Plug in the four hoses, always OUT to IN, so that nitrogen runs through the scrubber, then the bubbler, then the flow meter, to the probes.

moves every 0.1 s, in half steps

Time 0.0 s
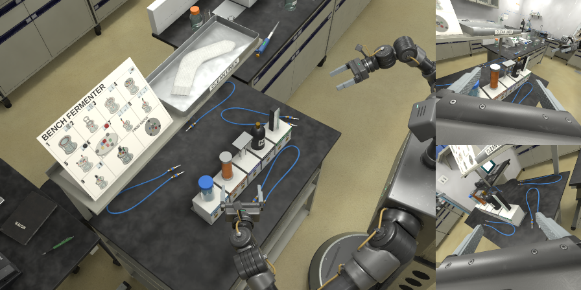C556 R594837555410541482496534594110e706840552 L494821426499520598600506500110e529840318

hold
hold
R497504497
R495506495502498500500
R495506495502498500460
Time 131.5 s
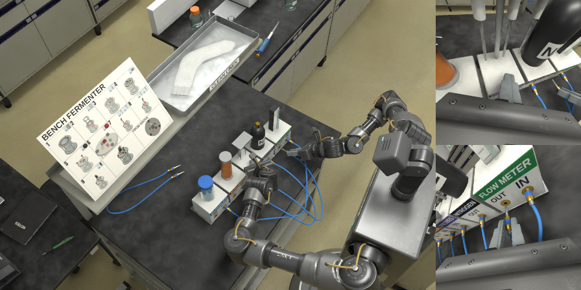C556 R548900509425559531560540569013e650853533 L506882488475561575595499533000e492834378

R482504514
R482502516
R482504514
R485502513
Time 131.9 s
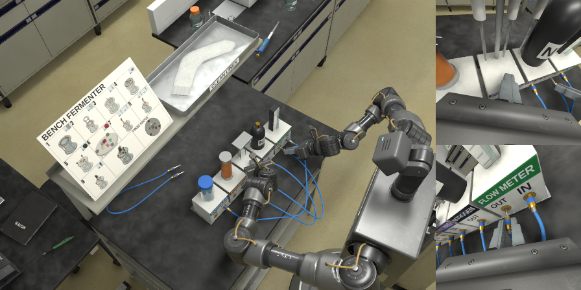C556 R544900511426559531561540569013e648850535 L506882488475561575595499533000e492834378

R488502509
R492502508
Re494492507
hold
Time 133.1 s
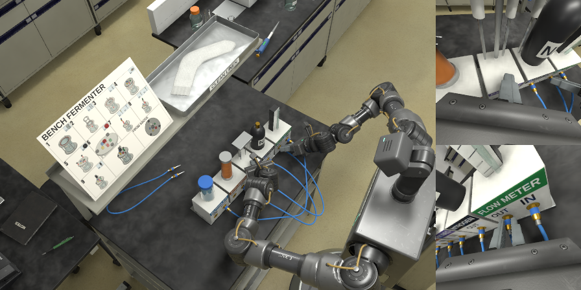C556 R540900515426560529560541569013e644845538 L506882487475561575595499533000e492834378

R471504530
R471502530
R470502532
R472502531
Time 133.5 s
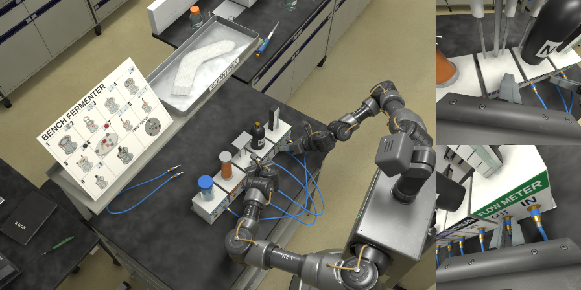C556 R540900515426561528559541569013e644844539 L507882487475561575595500532000e492834378

R481502522
R489502514
R494502507
R500502500
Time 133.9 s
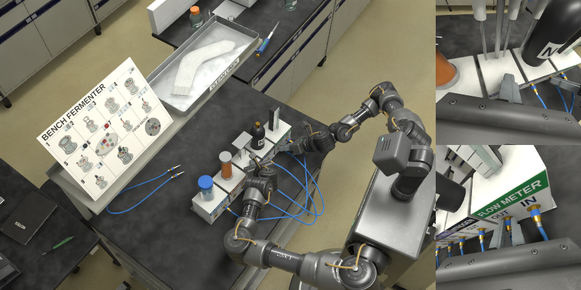C556 R540900515425560529560541569013e644845538 L506882487475561575595499533000e492834378

R500502498
R502502500 L497534497
hold
hold
hold
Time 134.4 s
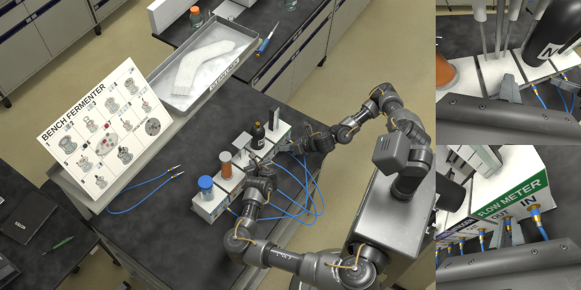C556 R540900515425559530560541569013e645846537 L506882488475561575595499533000e492834378

R498502502
hold
hold
hold
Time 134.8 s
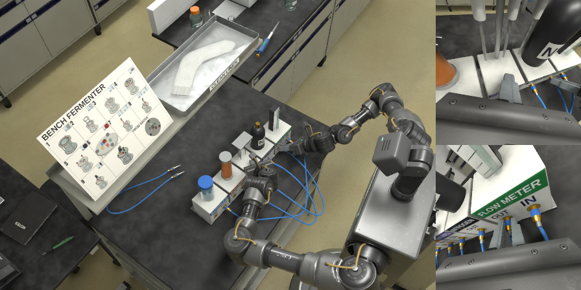C556 R540900515425559530560541569013e644846537 L506882488475561575595499533000e492834378

R497504503
hold
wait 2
R497504503500500500518
hold
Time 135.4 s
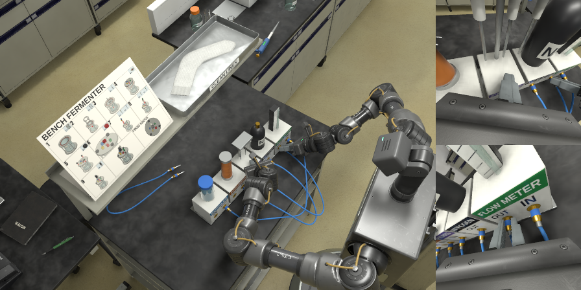C556 R540900515425559530560541569013e644846537 L506882488475561575595499533000e492834378

hold
hold
R498500502 L497532497
R503494497 L497524495
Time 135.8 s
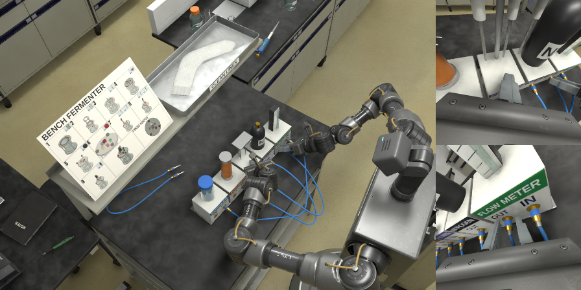C556 R540900515425559530560541569031e645847537 L506882488475561575595499533000e492834378

R506484493 L497512493494500499500
R509474488 L495494485498500500500
R507464479500496500500 L492476473502498500500
R504460466502492498500 L484462455504496499500
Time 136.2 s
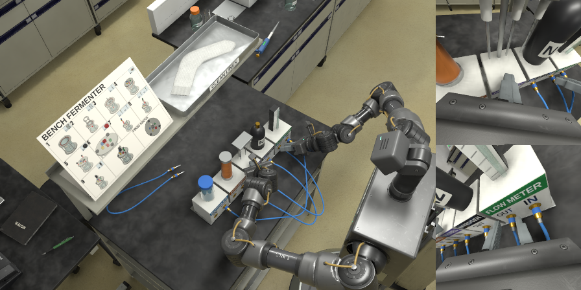C556 R542895513425559529559541569031e646845538 L505880485474562575594500533000e490833375

R497464452504486499500 L475464437506496499538
R483474439506478499500 L461480419506496499500
R471484432506472499500 L451494411506496499500
R462488424508468500500 L444504405506496499500
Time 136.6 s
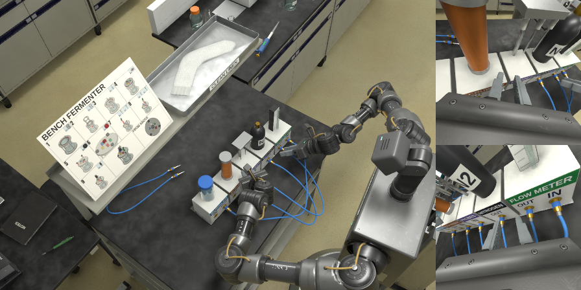C556 R539889501422559521549538579031e642846538 L498875470472558576593498536029e485832359

R459488421510466500500 L440508404506496499500
R461488419510466500500e444510495 L442510405504496499500
R464484424510468502500e441502497 L442510405504496499500
R468486433510472502500 L440510404504498499500
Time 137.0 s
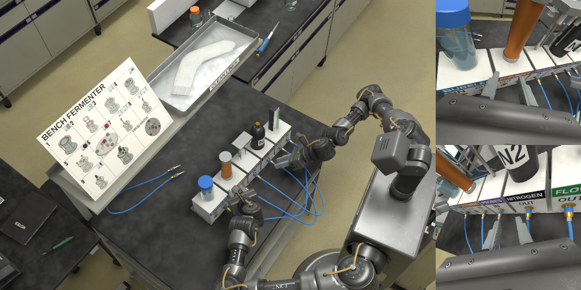C556 R531886485418557506529532590031e631848537 L486877450470556578592496538038e483833334

R474490445508476502500 L439512406504498499500
R482492461504482501500 L439514408
R489496475502488500500 L441516408503500497500e520484404
L441516408e520476412
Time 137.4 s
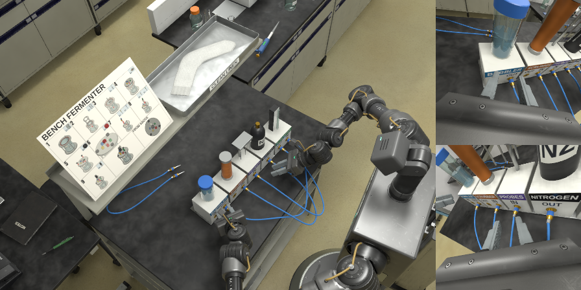C556 R527884477417556498516528595031e623847536 L474880431470554579592494539038e487831313

R498500498 L439516408
L437516408500500498500
L437518408501500496500
L439518410501502496500
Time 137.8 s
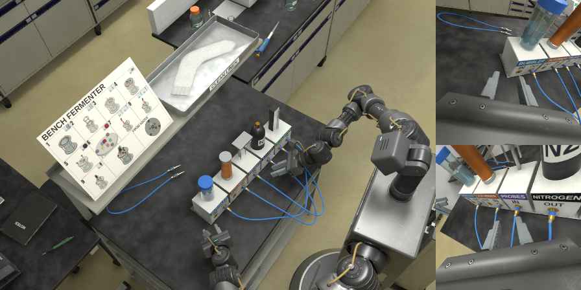C556 R527884476417556497516528595031e623847536 L461883411472554579592492539038e492826297

L439518410
L439518410500500498500
L439520408501500496500
L439518408
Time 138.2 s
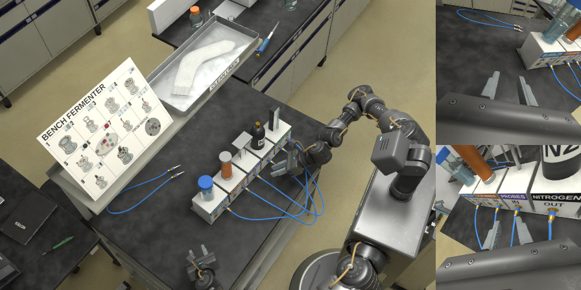C556 R527884476417556497516528595031e623847536 L449887393474554580592489538038e497823288

L439516410501500496500
L437516408
L442516413500500498500e504490491
L448514422500500498500
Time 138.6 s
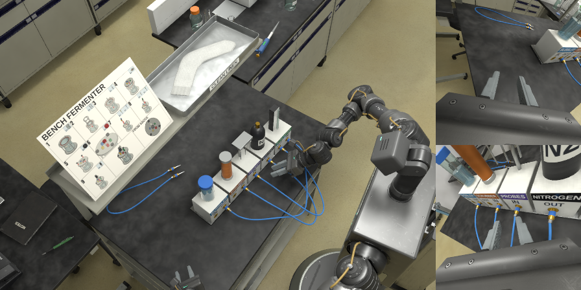C556 R527884476417556497516528595031e623847536 L437890374475554580592487537038e499822284

L456510434
L470508454
L480506471500500500500
L491502488
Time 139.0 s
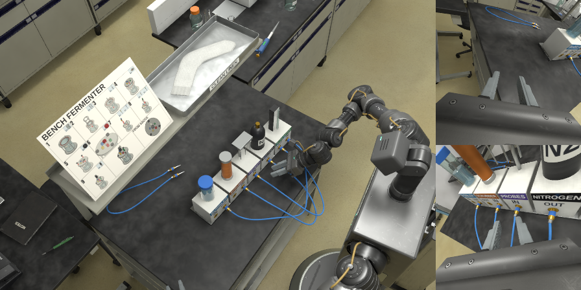C556 R527884476417556497516528595031e623847536 L430892363476554580592486537038e499822284

hold
hold
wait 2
R502500498
R505498497
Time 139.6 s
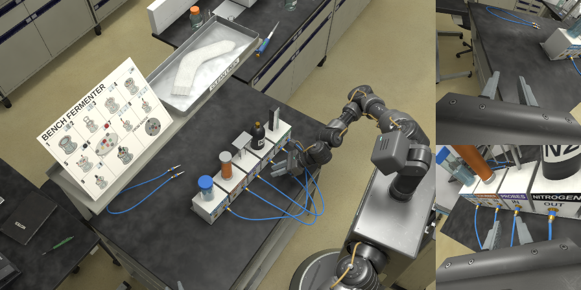C556 R527884476417556497516528595031e623848536 L429892363475554580592486537038e499822284

hold
hold
hold
B500500498
B502500491
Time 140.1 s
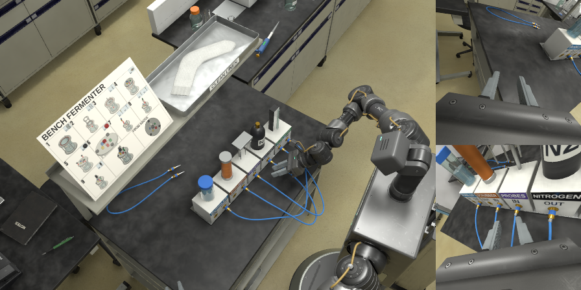C556 R527884476417556497516528595031e623848536 L429892363476554580592486537038e499822284

R500500500 B505500479
B508500465
R499502504 L499502506 B511500452
R501502504 L501500506 B513499442
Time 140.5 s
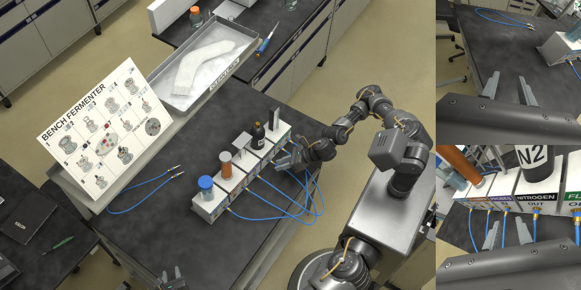C556 R533884485418556505524528593031e634848537 L425892381483554582595486529038e488822297

L501500504 B515499433
L502498502 B516499427
B518499423
R502500500 L500500502 B518499420
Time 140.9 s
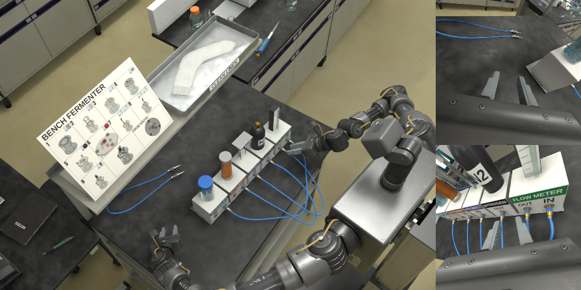C556 R549884505420556521543528586031e659848535 L422892426500554584599486509038e466822330

B518499421
B518499422
B517499427
B515499433
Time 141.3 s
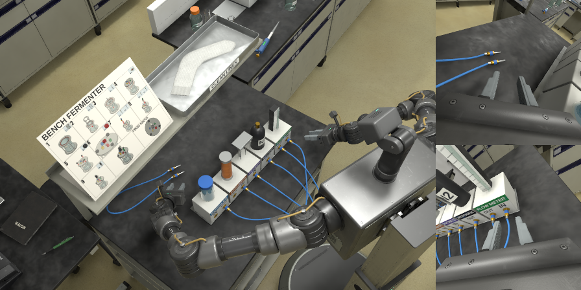C556 R571884522427556539561528574031e684848526 L429892473519554582598486487038e451822370

B513499442
L501498496 B511499453
B509499464
R498498500 L499500496 B505500477
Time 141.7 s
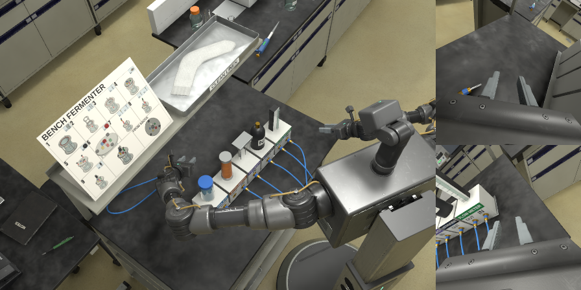C556 R587884530433556549571528565031e699848518 L440892502530554578595486473038e446822397

L497500495 B502500489
R497498497
L497498495
hold
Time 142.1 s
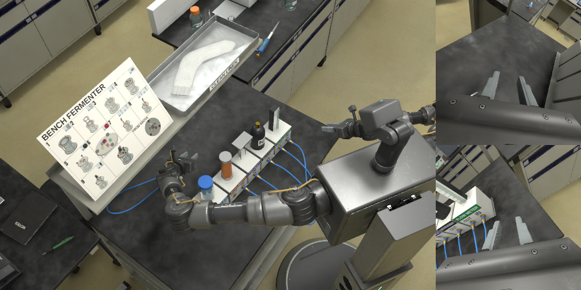C556 R588884531434556550572528563031e701848517 L441892505532554578595486471038e445822400

hold
hold
hold
R500500500
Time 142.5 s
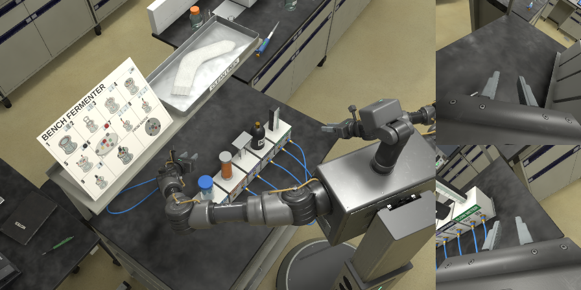C556 R588884531434556550572528563031e701848517 L441892505532554578595486471038e445822400

hold
hold
L494504499502502500500
L484510496506504501500
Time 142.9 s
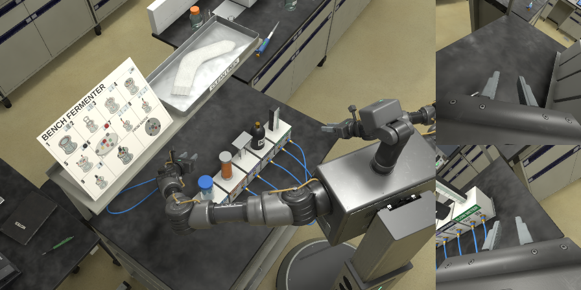C556 R588884531434556550572528563031e701848517 L440892505532554578594487470038e445822400

L472520489507508504500
L461524483509512506500
L449528474508518508500
L441526464504522511500
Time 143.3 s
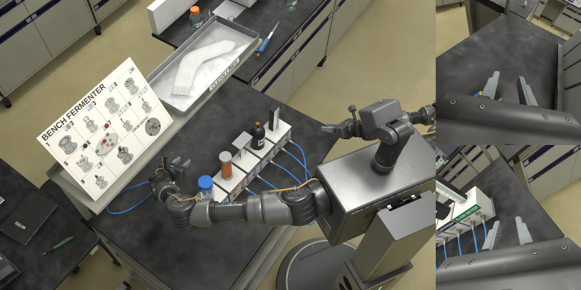C556 R588884531434556550572528563031e701848517 L431898501538551577591493460038e446826404

L442518456497524514500
L449506453492524517500
L459496456488520516500
L470492462487516513500
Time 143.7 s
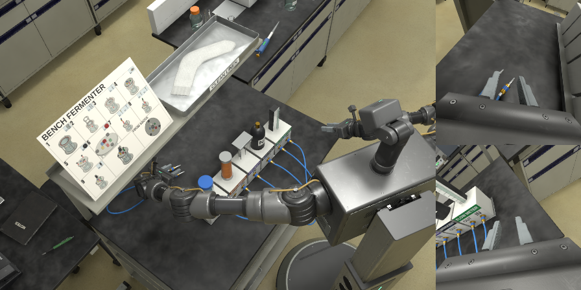C556 R588884531434556550572528563031e701848517 L421898492544559568584499446038e447824412

L480492473488512509500
L489494483492508506500
L496498491
L499500496498500502500
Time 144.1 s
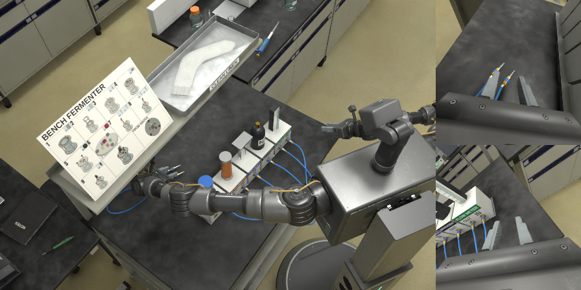C556 R588884531434556550572528563031e701848517 L419898488544564563582500442038e447821415

hold
hold
hold
L505512505
L508524508
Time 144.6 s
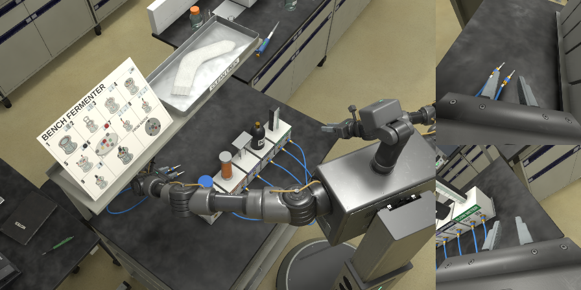C556 R588884531434556550572528563031e701848517 L419898488544565563582500443038e447821415

L511540513
L509546512
L509546512
L506536508
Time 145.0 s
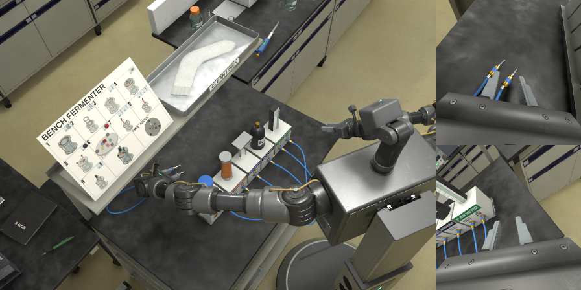C556 R588884531434556550572528563031e701848517 L421907491544565562582500443038e450828420

L503526503
L502516500
hold
L500502502
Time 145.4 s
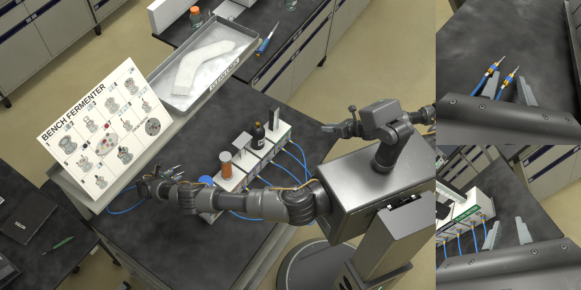C556 R588884531434556550572528563031e701848517 L422911491544564562582500443038e452832422

hold
hold
hold
L502500500500500500462
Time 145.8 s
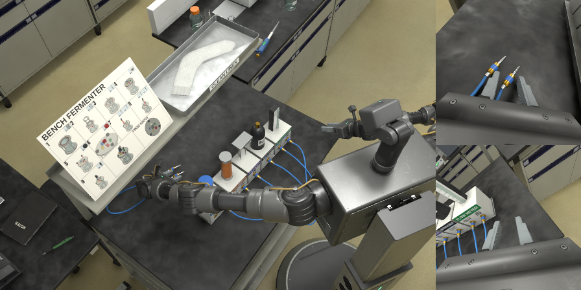C556 R588884531434556550572528563031e701848517 L422911491544565563582500443038e452833422

hold
hold
L500500500
hold
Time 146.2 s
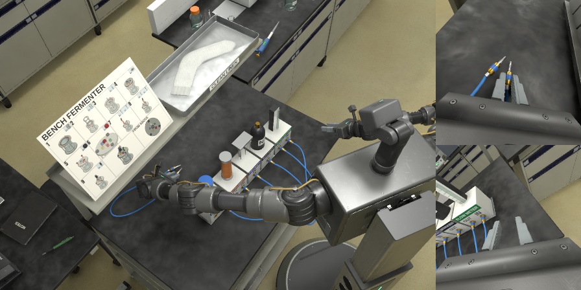C556 R588884531434556550572528563031e701848517 L422911492544565563582500443013e452832422

hold
R496500501 L500496500
R487498503502498498500 L498488498
R475498509505494497500 L498478498
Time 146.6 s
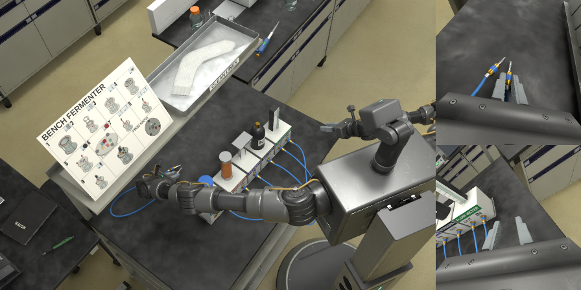C556 R586884531434556550572527564031e700848518 L422909491544564563582500443013e451831421

R464496512507492495500 L501470496500498500500
R456494512510492494500 L509466498500492500500
R454494514510492494500 L515464497500488500500
R458496511508492494469 L519468496500486498500
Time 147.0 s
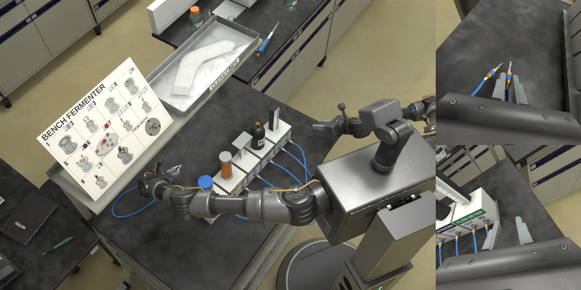C556 R577883534433556550569520570031e691848522 L424903491540565565585500448013e447823413

R469496509505492495500 L523476497502484498500
R480496506 L520484501502486500500
R491498502502498500500 L516490502502490500500
L510494500500494500500
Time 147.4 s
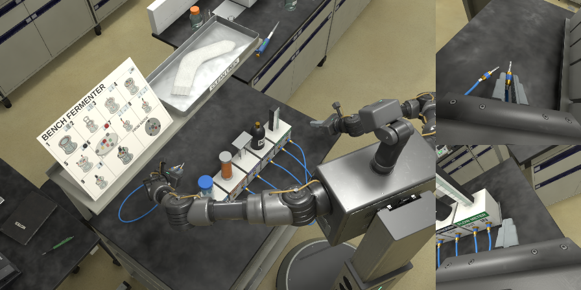C556 R574883535433556549567518572000e686847525 L427900491534564569589500455013e445819403

hold
hold
hold
B496500503
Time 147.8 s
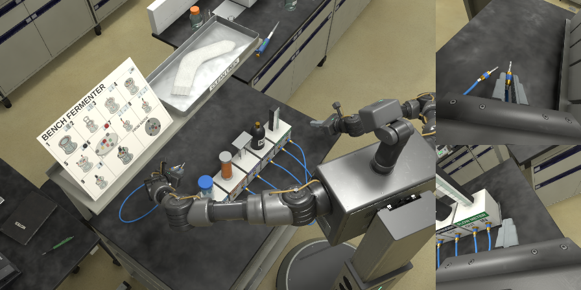C556 R574883535433555549567518572000e686847524 L428900491534564569590500456013e445819402

B486500510
B472499521
R502496492 L502494492502498500500 B458499532
L501492488 B447498539
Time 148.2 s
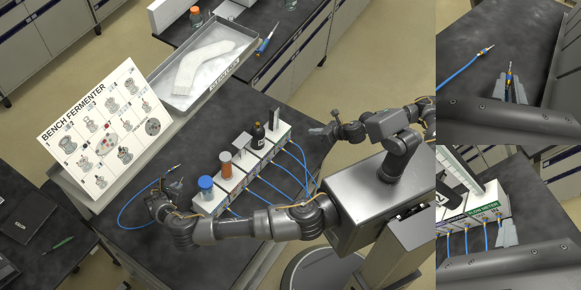C556 R570883522430556544562518577000e684847519 L428900468529564571593500462013e449819384

L502494492 B440498543
R500498498 L501498496 B438497546
B441498543
B448498538
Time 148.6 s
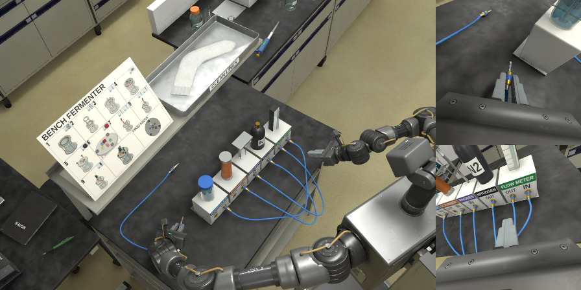C556 R567883493424555535552517584000e679847506 L432900421519564575597500475013e464819341

B459499528
R501502504 B474499519
B488500508
L498504510
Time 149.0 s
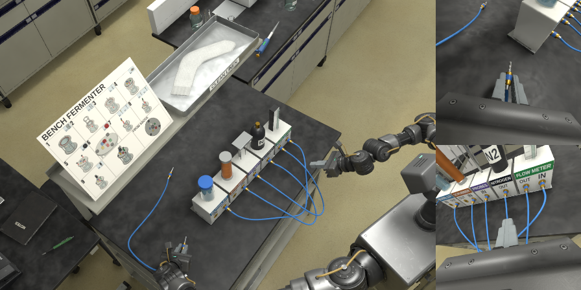C556 R567882482423555532548517586000e678847499 L436899404515563576598501479013e473819321

R498504508 L498504510
hold
hold
hold
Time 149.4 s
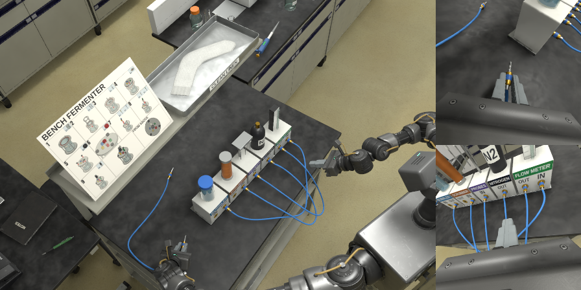C556 R567883483423555531548518586000e678847499 L435900405516564575598500479013e473819322

hold
hold
R488500506502498500500 L505498507500496500500
R474496506504494499500 L511494513500492500500
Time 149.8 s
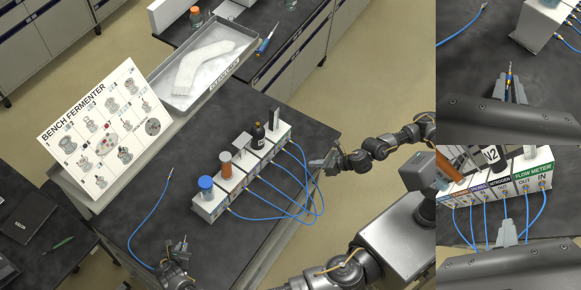C556 R565883483423555531547517587000e678847499 L436900406514564576598500481013e473819321

R451490507505488497500 L522488519500486500500
R430488509507484495500 L533484524500480498500
R410486508510478494500 L550480522500472498500
R396484505510474494500 L562476516498468500500
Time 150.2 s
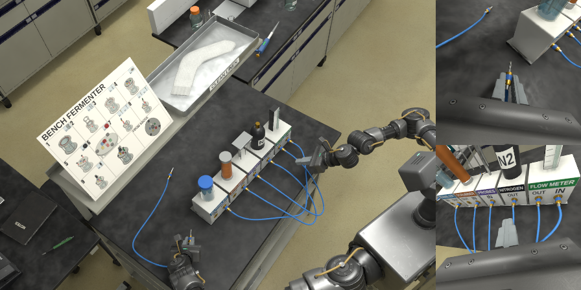C556 R549880485421556524536510593000e666843501 L444896410502564577600500497013e474817315

R390478504508474492500 L570472508498466500500
R391480502506478491500 L571474502500466500500
R389480501506482491500 L572478500500464500500
R391482500505486489500 L571480502500464500500
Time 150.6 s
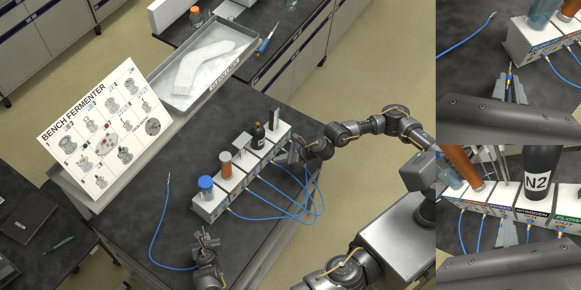C556 R526876485421560515522504598000e644836501 L459891411483565574597500522013e477814306

R397484501504492491500 L576484509500466500500
R409492502504496493500 L576488519500468500500
R425506503503500495500 L577490530500470500500
R441518505503502497500 L577494540500472498500
